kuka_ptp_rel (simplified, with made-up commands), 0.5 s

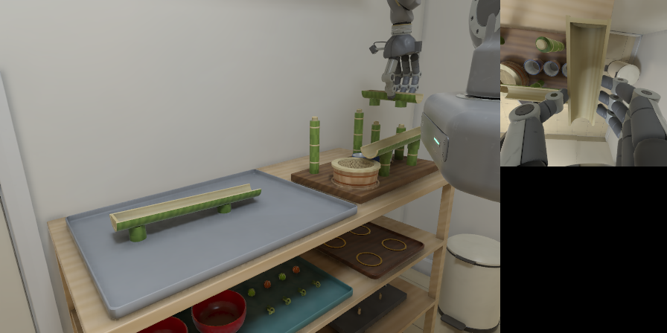R joints 70 53 -24 57 -6 85 6, 162 -714 258, -2 -3 -100, -51 -86 3, 49, tips 0 -37 176, 30 35 178, 0 35 178, -30 35 178. Torso joints 844. Base. Camera 240 514 355, 33 -90 -29, -94 -33 -4

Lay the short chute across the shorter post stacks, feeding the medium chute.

PTP_REL {A1 1.38, A2 5.36, A3 0.34, A4 -2.81, A5 2.11, A6 -2.82, A7 2.33}
GRIP(33.6)
